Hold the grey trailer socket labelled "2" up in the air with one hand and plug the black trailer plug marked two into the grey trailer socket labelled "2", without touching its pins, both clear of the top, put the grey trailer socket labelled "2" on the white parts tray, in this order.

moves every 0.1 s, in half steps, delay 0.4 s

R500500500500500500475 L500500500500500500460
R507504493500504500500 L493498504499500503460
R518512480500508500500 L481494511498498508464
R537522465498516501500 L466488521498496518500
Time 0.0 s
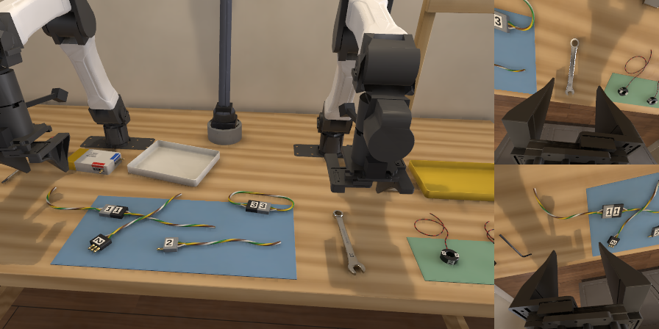C531 R401599403500600502600500492075 L548602390499600500600501493075

R558530453498526501500 L447478529498494526500
R574536445497534499500 L433472533498492533500
R580538441496538501500 L427470538496492537500
R582542439497538502500 L424472542497492538500
R579544439497536502500 L424472542497492538500
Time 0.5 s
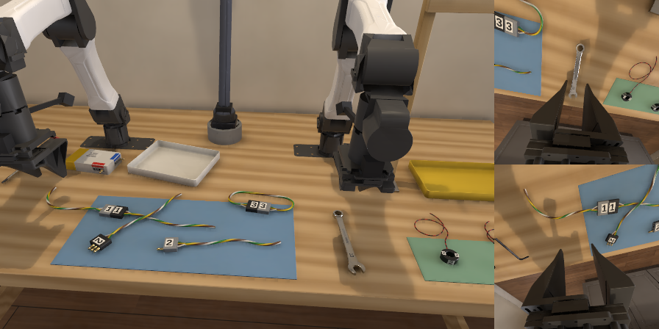C531 R406601400501600503599500484050 L544601393491600501599509494032

R569554448497532502500 L423474540498492540500
R551564465499526503500 L423472540498492540500
R531564479502516503500 L422472541500492539500
R515556490502508503500 L422472541500492539500
R505542497 L423472543500492539500
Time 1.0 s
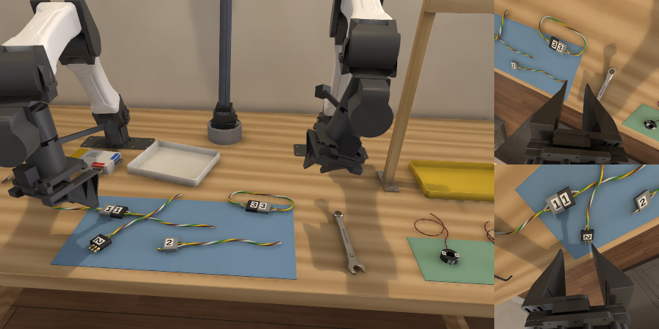C531 R424610387500600501589500455050 L527596403462593500593538501032

L424472542498492540500
R500520500 L427472542500492539500
L427472542500492539500
L433474541499494534500
L442476539500496532500
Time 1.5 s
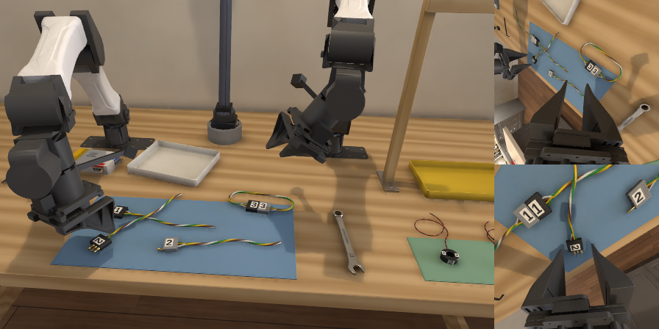C531 R430619384500600501584501446050 L508590412435576497575565509032

L456480535501498526500
L470484527501500519500
L482488517501502512500
hold
hold
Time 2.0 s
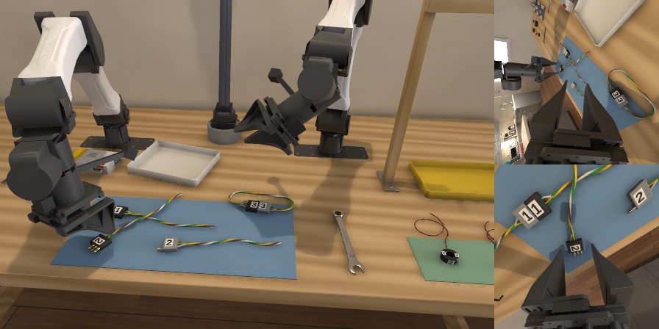C531 R430619384500600502584501446050 L492585421416554493553584513032

hold
R494516495503502508500
R489518491503504512500
R487524487505504514500
R487530487503504512500
R488538493502502511500
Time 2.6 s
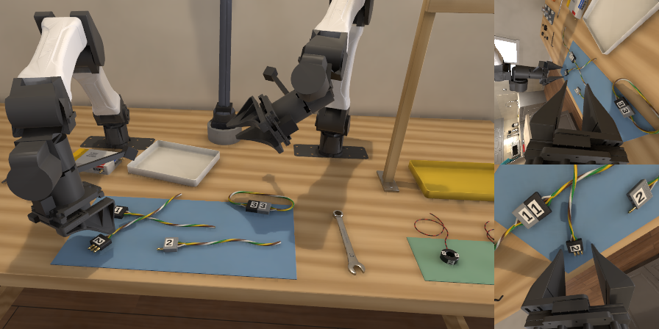C531 R430620384500600502584501446050 L490584423414550493549586514032

R493542500
R494542502
R496536505
R498528504504500502500
hold
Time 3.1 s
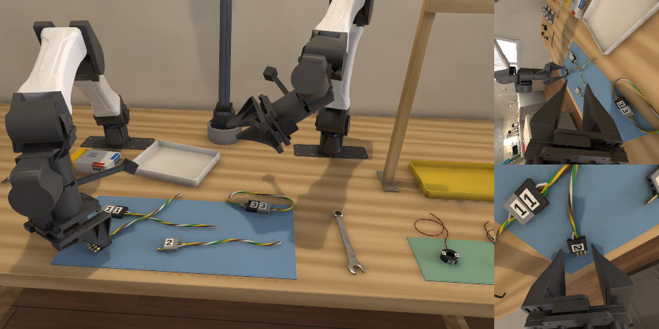C531 R427625382492600504582509444050 L490584423414550493549586514032

R498524504
hold
R495524503504500502460
R495524503504500502460
R499524503504500502460
R499524503504500502490
R497524502504502502490
R497524502504502502490
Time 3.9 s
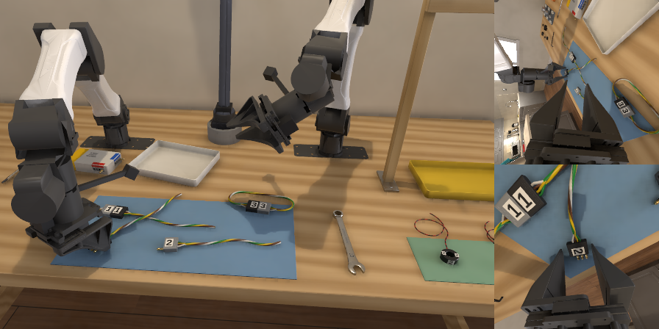C531 R426627382492600503582509444048 L490584423414550493549586514032

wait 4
R499494498500500500500 L490496500497500502500
R501464494497500499500 L480498492
R506438498496502498500 L471500489497498499500
R508424502495504496500 L461502485
R521420520497510492500 L453500484498498501500
R534424535501516487500 L452498482
R551434550502522482500 L461496485
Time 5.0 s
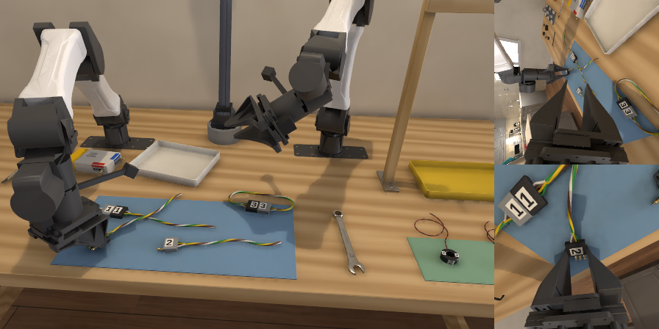C531 R427625382492600504582509444031 L488583423413549492548587513032

R562448559505524479500 L472496487
R566456569510528476500 L482496491
R566458572512530475500
R562458574512530475500
R564456570509530477500
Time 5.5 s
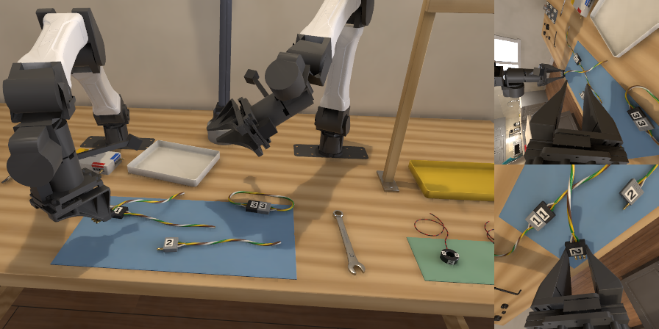C531 R432612387499600505577504436031 L479584421413549492548587514032

R563454568509530477500
R564456570509530474500
R563458568509530474500
R563460568510530476500
R560460563509528477500
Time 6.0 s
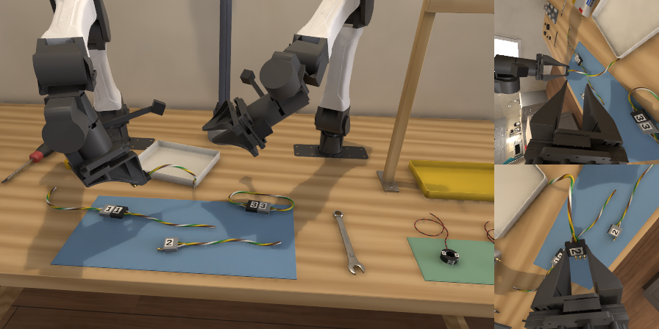C531 R447604404519597513559499419031 L478584420413549492548587514032

R554464558507524478500
R543470546506520481500
R530478533505514487500
R517486518
hold
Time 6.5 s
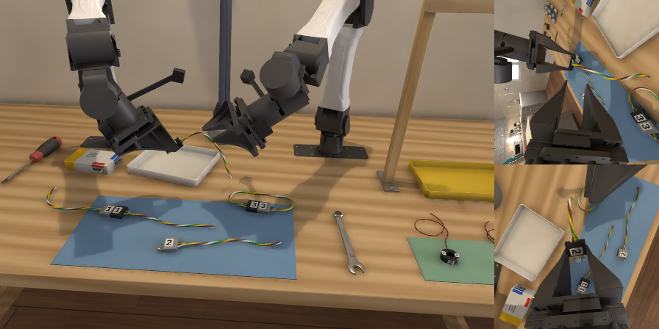C531 R461596420540591514537498407031 L478584420413549492548587514032

hold
hold
hold
hold
L488492508492502498500
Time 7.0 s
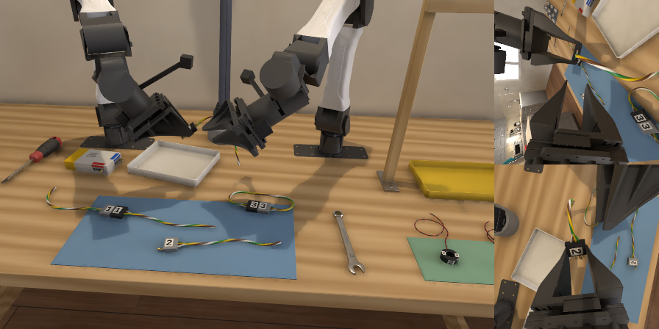C531 R467592427548587514527500404031 L478584420413549492548587514032

L482486524486504497500
L476486540485504496500
L475492548486502497500
L473508542493502497500
L472520526498500497500
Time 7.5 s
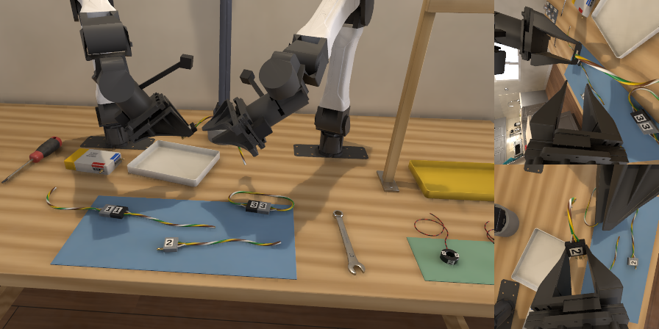C531 R467592427548587514527500404031 L477584421414550492549586513032

L472516509
L476512500498500501500
L485512496
hold
L496506498502498499500
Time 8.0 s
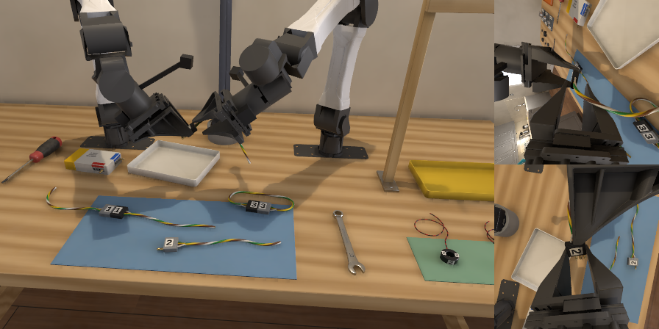C531 R467592427548587514527500404031 L471584430415552491551586505032

hold
hold
L496506498500498500468
hold
hold
